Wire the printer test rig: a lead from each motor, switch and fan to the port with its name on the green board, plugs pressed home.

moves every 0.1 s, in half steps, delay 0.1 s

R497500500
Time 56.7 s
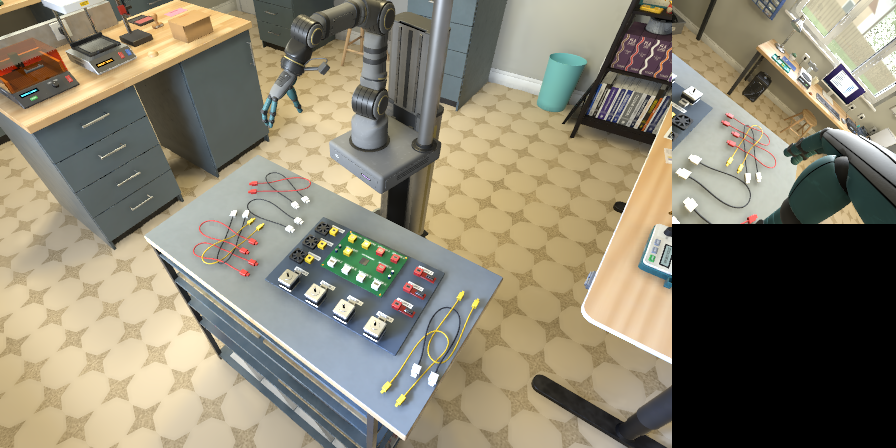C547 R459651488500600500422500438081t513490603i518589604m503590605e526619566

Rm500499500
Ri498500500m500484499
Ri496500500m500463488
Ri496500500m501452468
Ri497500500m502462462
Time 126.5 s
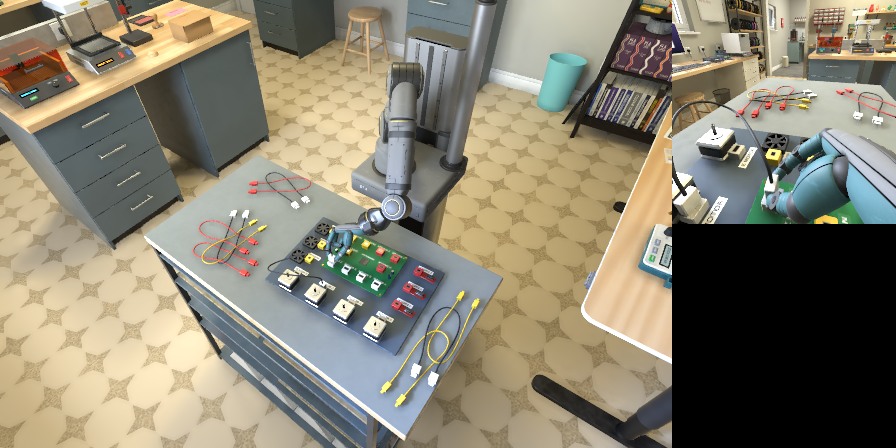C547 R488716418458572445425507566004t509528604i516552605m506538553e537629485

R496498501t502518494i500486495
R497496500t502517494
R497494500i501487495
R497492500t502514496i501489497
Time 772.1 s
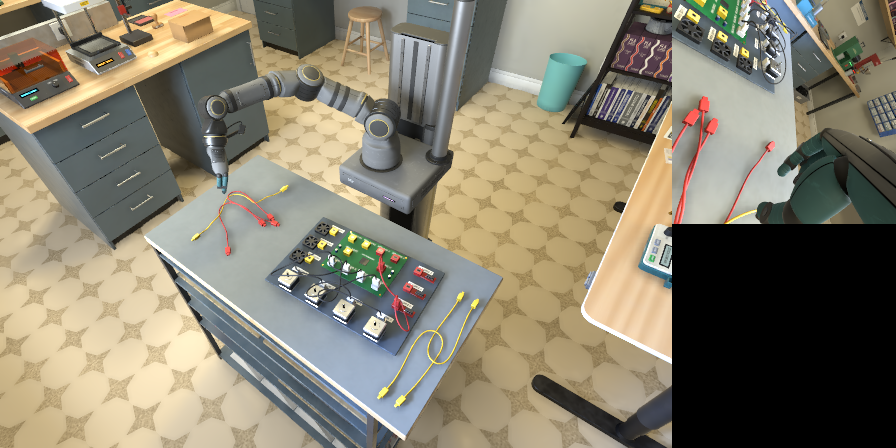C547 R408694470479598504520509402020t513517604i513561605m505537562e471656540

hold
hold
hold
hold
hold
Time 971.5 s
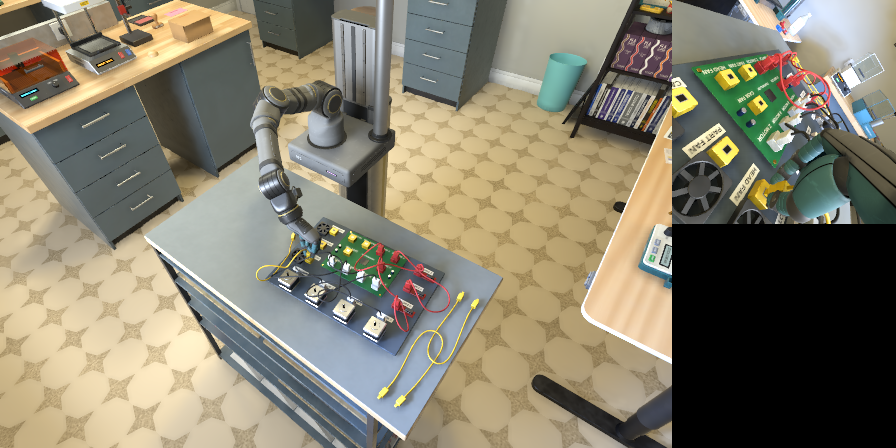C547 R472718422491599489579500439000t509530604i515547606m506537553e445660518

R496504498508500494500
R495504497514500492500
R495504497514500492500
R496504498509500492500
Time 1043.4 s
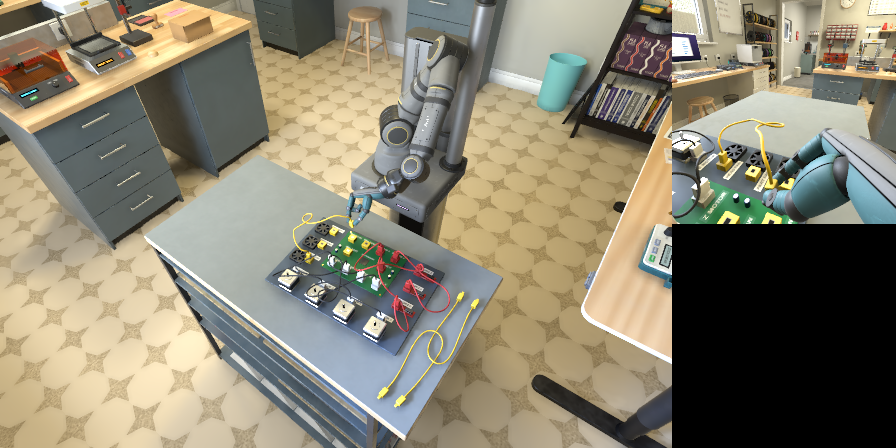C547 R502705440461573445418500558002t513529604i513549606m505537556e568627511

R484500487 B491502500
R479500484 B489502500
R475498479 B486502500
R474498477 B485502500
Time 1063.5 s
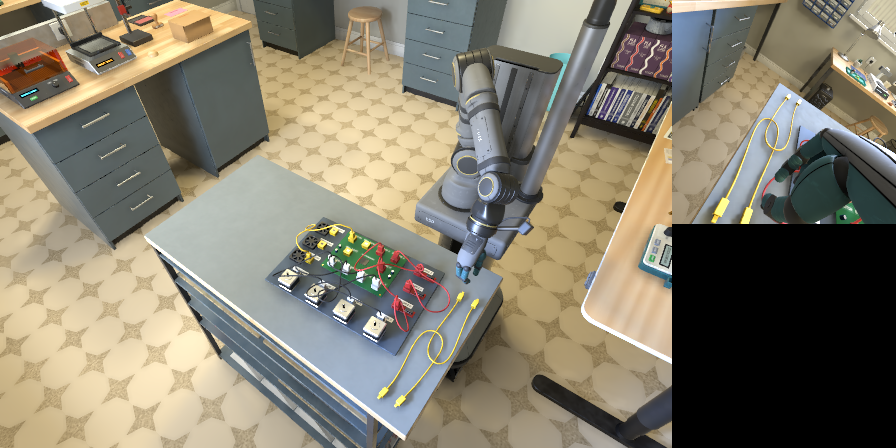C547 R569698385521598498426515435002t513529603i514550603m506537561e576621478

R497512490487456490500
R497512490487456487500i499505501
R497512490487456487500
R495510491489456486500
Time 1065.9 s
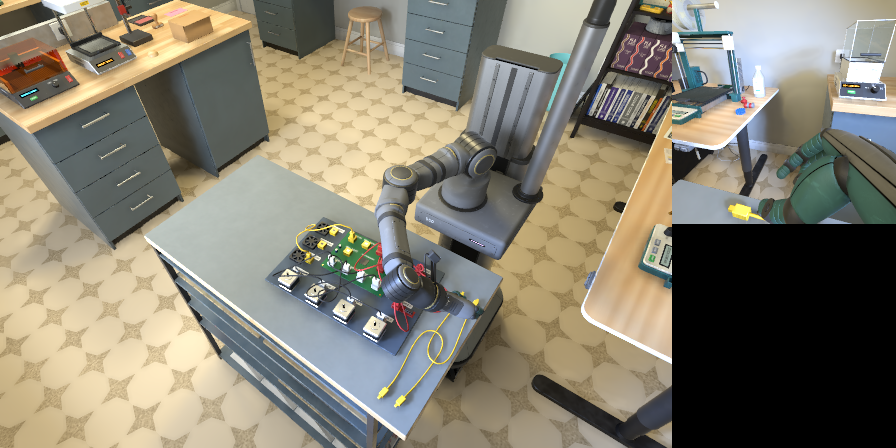C547 R568710374548571551572501431015t513520604i513559605m506537563e533681446

R508532506
R505522506
hold
hold
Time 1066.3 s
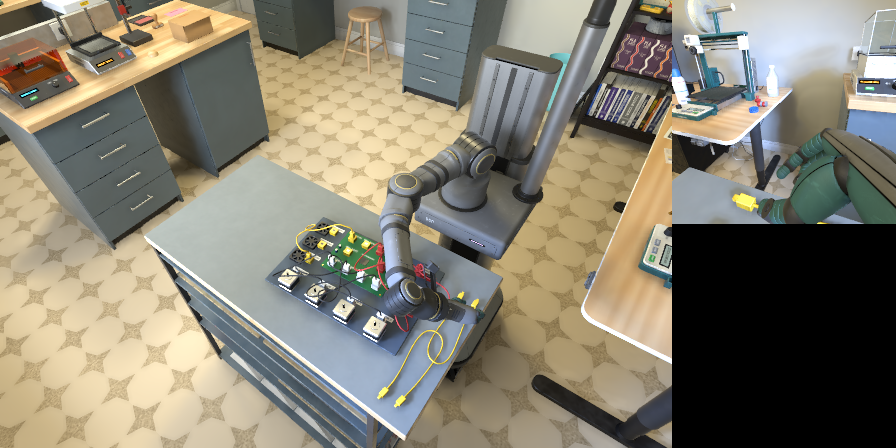C547 R569716375546569556577500436015t513520604i513559605m506537563e536684442

hold
R502502506
R509508514
R516516523502498499500
R522522531
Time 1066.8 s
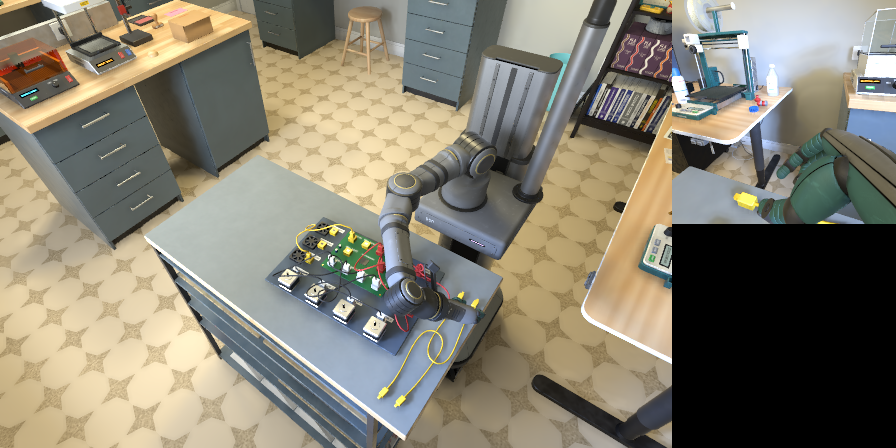C547 R570717377546570556577500436015t513520604i513559605m506537563e534684444

R521526529
R517526525500500497500
R511526514
R505524509
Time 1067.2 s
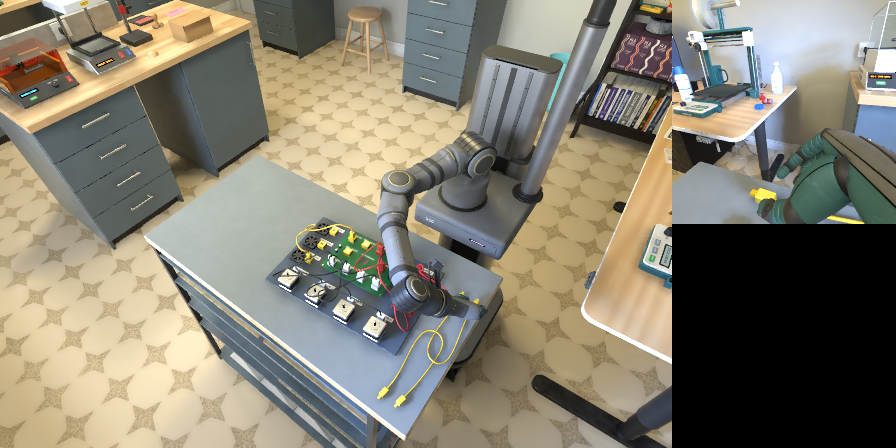C547 R574721381546569556578500437015t513520604i513559605m506537563e532686448

R504520505e498514504
R500512503e500514503
R501506502
hold
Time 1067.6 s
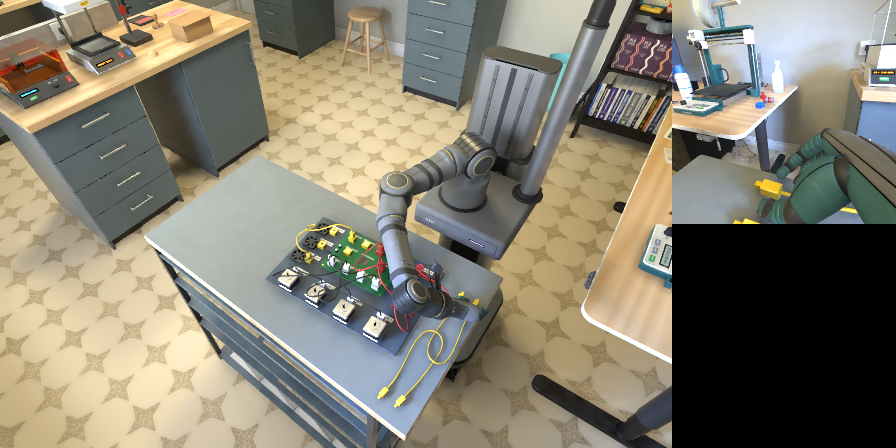C547 R574724382546568556578500437015t513520604i513559605m506537563e532689449

hold
Rt499500500
hold
Rt499503500i500498500
Rt499505500i500496500
hold
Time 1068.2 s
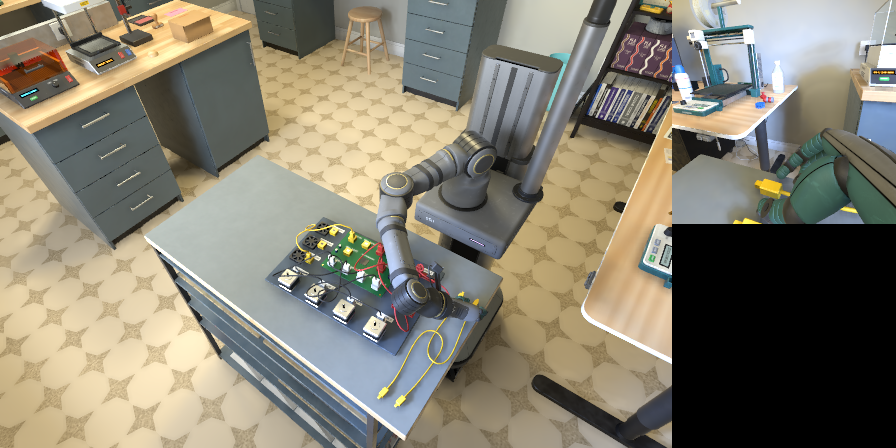C547 R575724382546568556578499437013t514521604i513558605m506537563e532689449

Rt499505500i500495500
Rt499504500i500495500
Rt499504500i500495500
R498502501t499504500i500494500
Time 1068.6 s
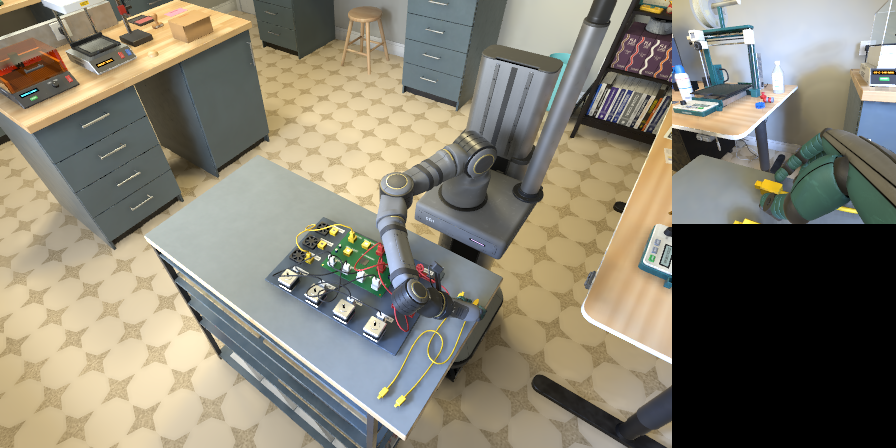C547 R575724382546568556578499437008t514525605i513554606m506537563e532689449

Rt499505500i500494500
Rt499505500i501493500
Rt499505500i501492500
Rt499503499i500494498
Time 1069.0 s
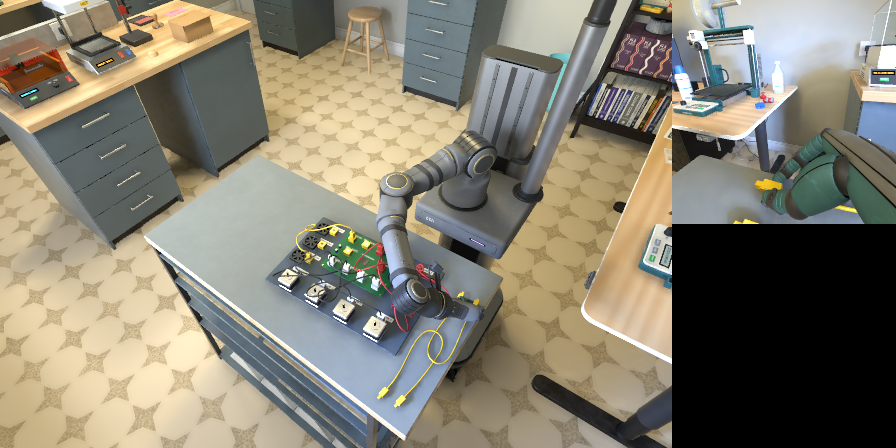C547 R575724382546568556578499437002t514529605i513550607m506537563e532689449

Rt499508497i501490496m500500498
Rt500513495i502485494m500500497
Rt501515494i503485494
R498500501m500500497
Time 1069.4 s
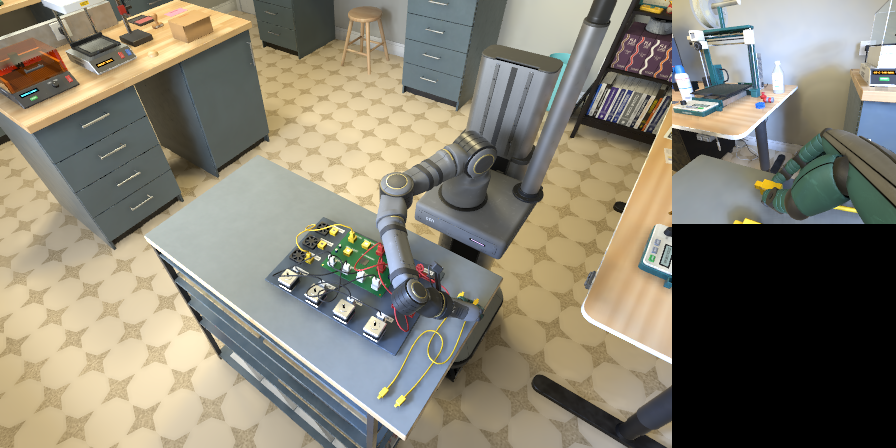C547 R575724382546568556578499437000t514530605i513548606m506537560e532689449

R498494501m500500497
R498484501t500514495i502485494
R495464497t500510497i501489496m500500497
R489450493t500506498i500492497
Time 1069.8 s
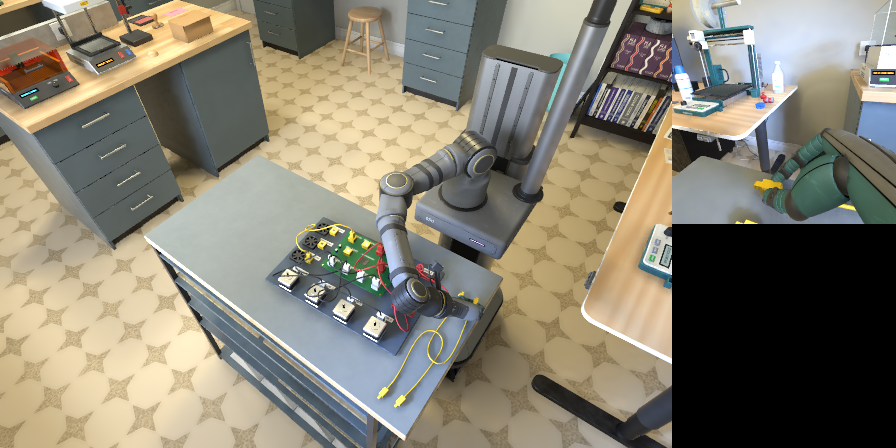C547 R574722382546568556578500437000t513530604i514549606m506537557e531687449

R485446491t500507498m500500497
R487454493
R491470495i501493498
hold
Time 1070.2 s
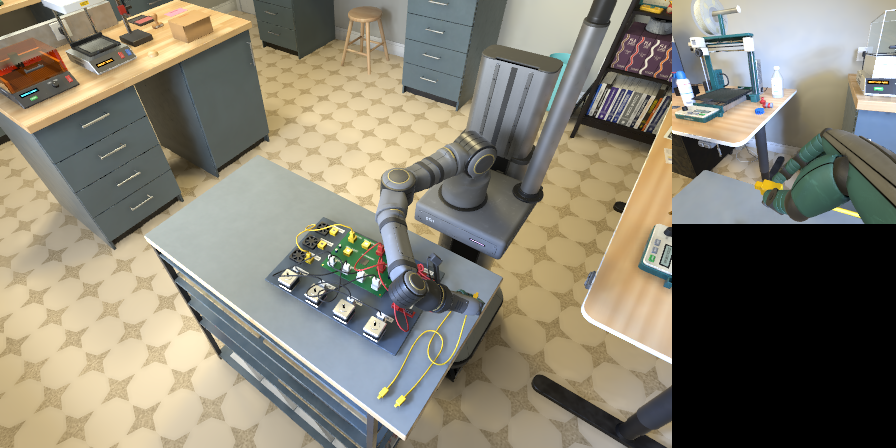C547 R572715381546569556578500437001t513529605i513548606m506537555e532684448

hold
hold
R490484498499504498500t501509498i501490497
R481466492496508495500t502510497i502489496m500501499
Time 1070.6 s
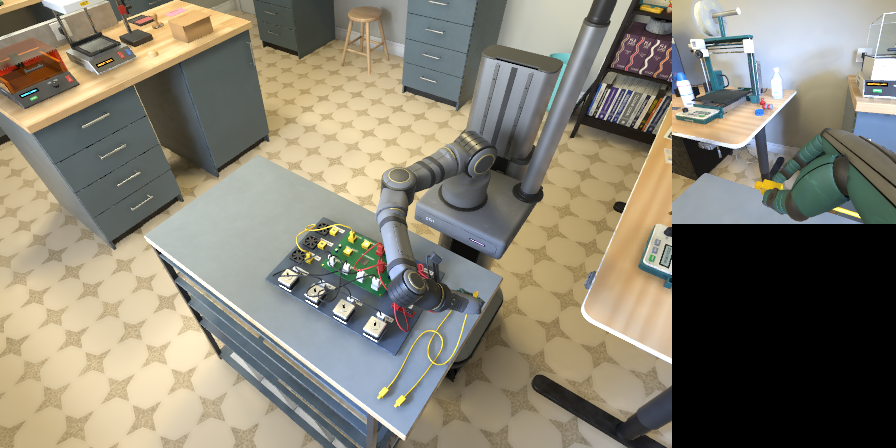C547 R572713380547568556577499437001t513529605i513549606m506537554e532683447

R467436485492512494500
R459416482488516489500e498482510
R458396480486520489500t501511497m500500499e496478508
R461388483484522487500t501512496i502489496
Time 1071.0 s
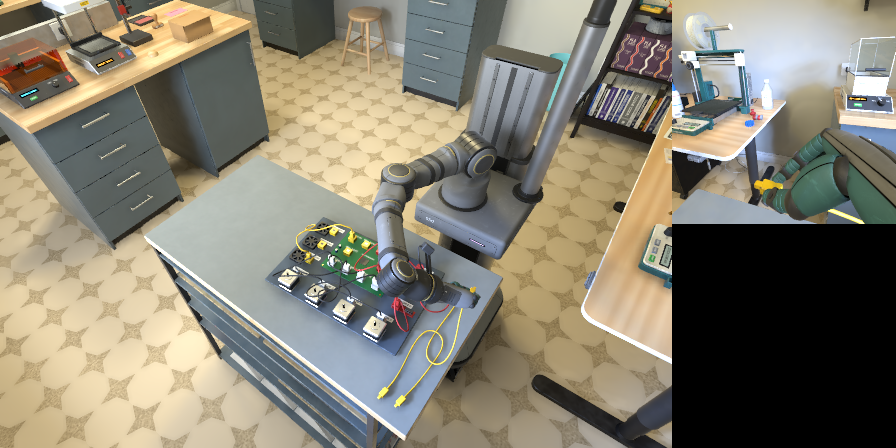C547 R566700377555569547571491430001t514529605i513548606m506538553e532680449

R471380490484522487500t501514495i502487495
R480380498484522487500t501516494i502485494
R494378505483522488500t502517493i503483493
R502378512482524491500t502519492i504481492
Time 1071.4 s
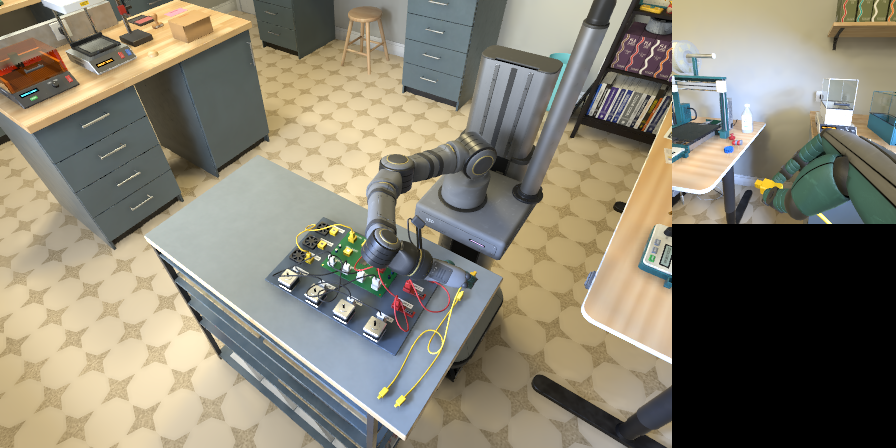C547 R562678375565568532560479423000t514530604i514549606m506538553e530673453

R507378515482524491500t502517494i503482493e488466546
R507378515482524491500t502518493i501480491
R509376514481522492500t502516494i504482493
R509376514479524494500t502518493i504480492
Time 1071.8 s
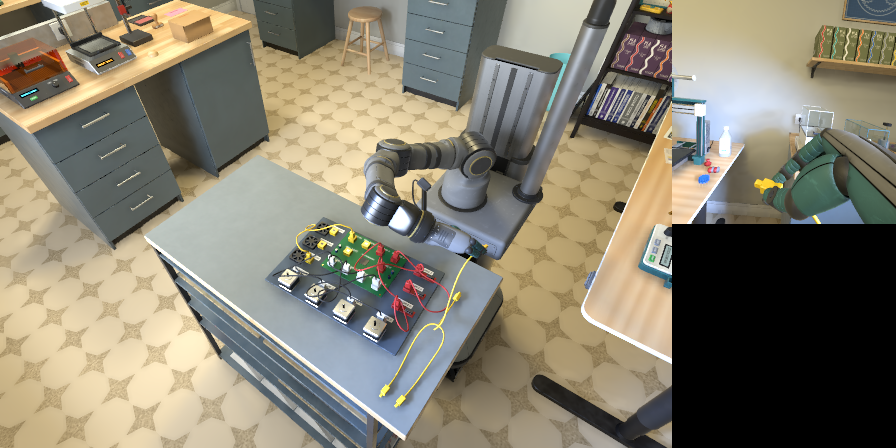C547 R563657377572568514547468418000t514530604i513549606m506538553e529666461

R509376514481524495500t501517494i503482493
R503378510479524496500t502519493i504480492
R492386496479526496500t501517494i503482493e513462513
R479398481477526498500t501515495i502484494
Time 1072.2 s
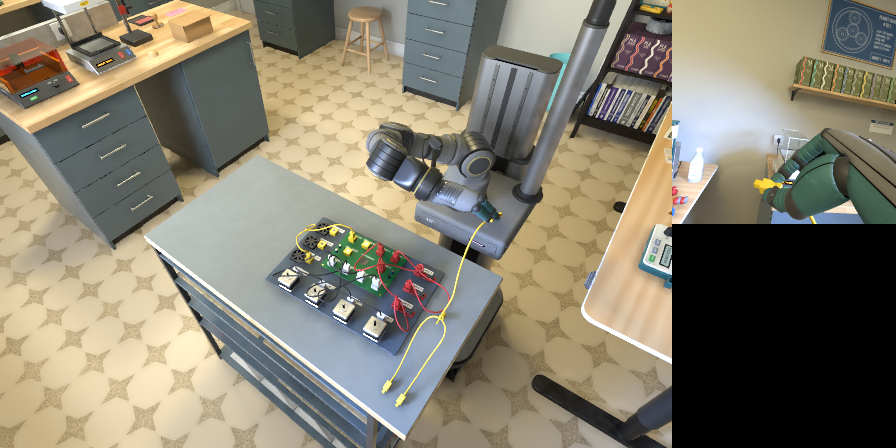C547 R564637378574567497536458417000t514530605i513548606m506538553e530659466

R460416458477526498500t501513496i503486495
R444432440479526499500t501515494i501484493
R434442428480526501500t502517493i501482492
R432450426481526502500t502519492i502480491
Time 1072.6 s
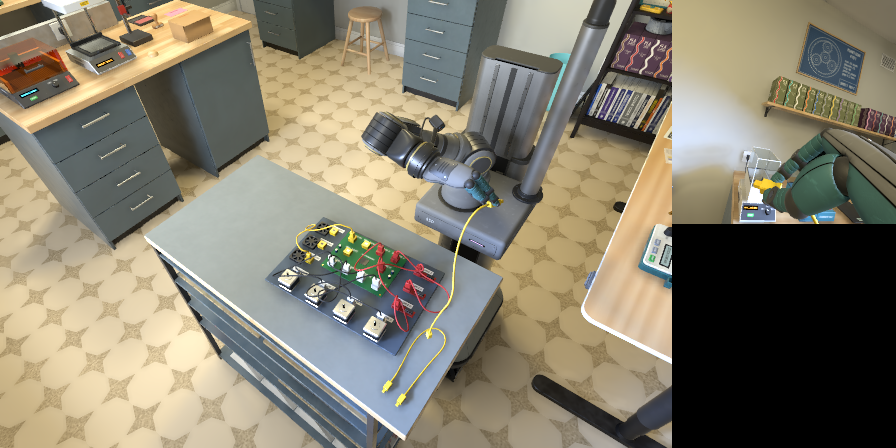C547 R557623370573565477522447418001t514530605i513548606m506538553e534654463

R445460439484522503500t502521491i504479490
R461472455487516503500
R477484475
R488492489496504501500t503520491
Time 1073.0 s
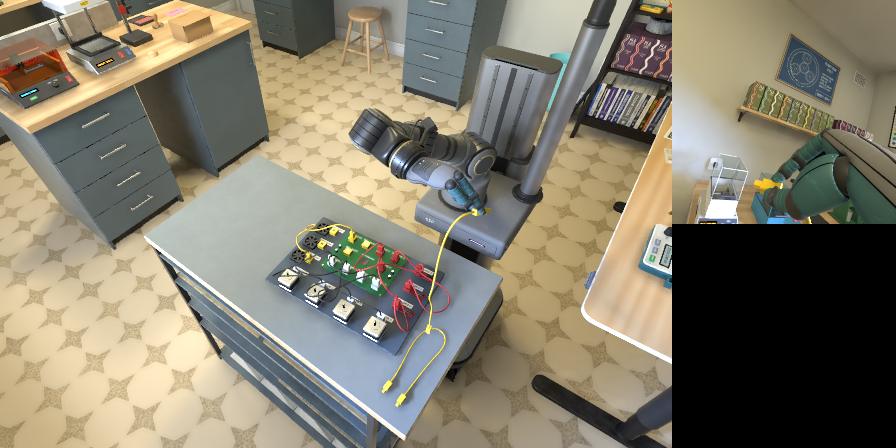C547 R548615359568563462513439422000t514530604i514548606m506538553e543649450

Rt502514495i502485494
Rt502509497i501490496
hold
Rt501510497
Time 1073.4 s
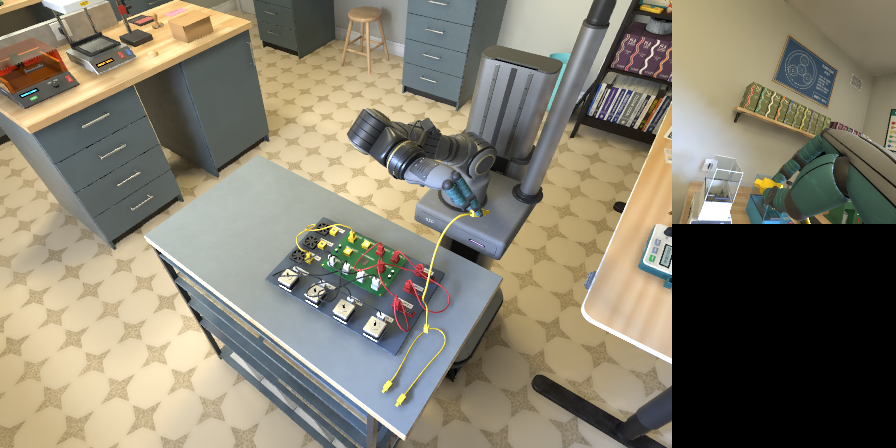C547 R547615359568563462513439422001t515530604i513549606m506538553e543649449

hold
hold
hold
hold
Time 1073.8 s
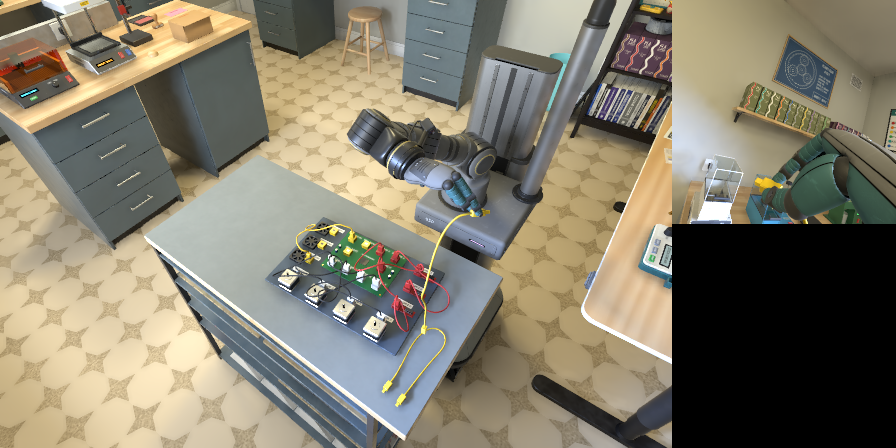C547 R547615359568563462513439422001t515529605i513548606m506538553e543649449

hold
hold
hold
hold
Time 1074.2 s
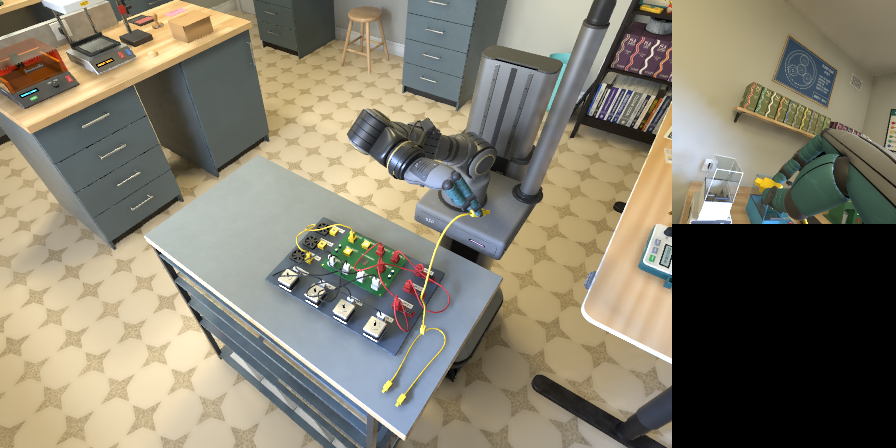C547 R547615359568563462513439422001t515529605i513548606m506538553e543649449

hold
hold
hold
Rt499511497i502490497
hold
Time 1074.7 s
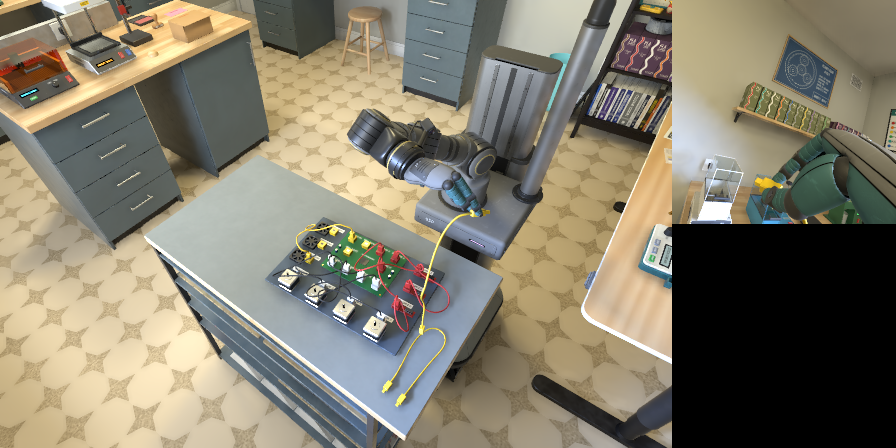C547 R547615359568563462513439422001t515529605i513548606m506538553e543649449

R500496503
R503486507
R507470515
R513448526
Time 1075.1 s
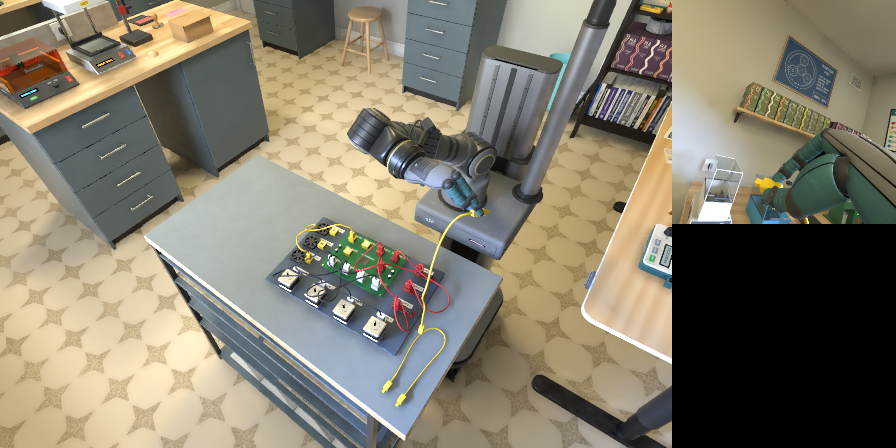C547 R547615359568563462512439422001t514530605i514549606m506538553e543649449

R517432537
R525424547
R527430553
R531448557
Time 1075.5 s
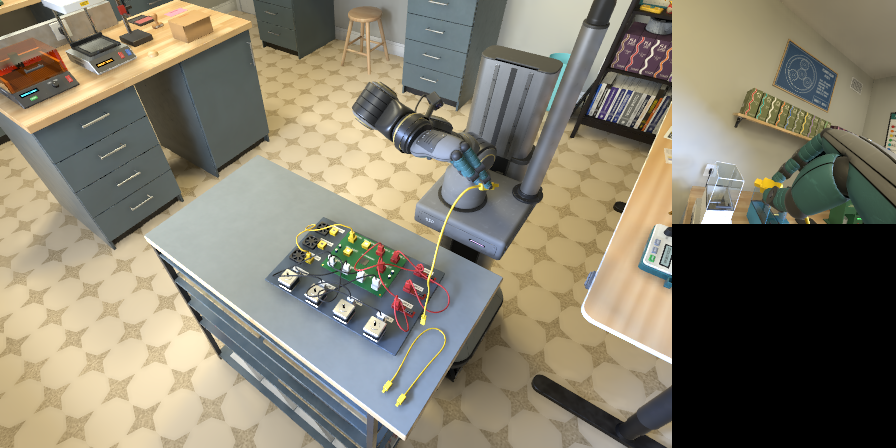C547 R550604364568563461512439422001t514530605i514549606m506538553e550643448

R532466562i501488496
R537480568t501512496i502487495e444502599
R541486572t501514495i502485494e455506596
R545488574t501516493i503483493e467506589
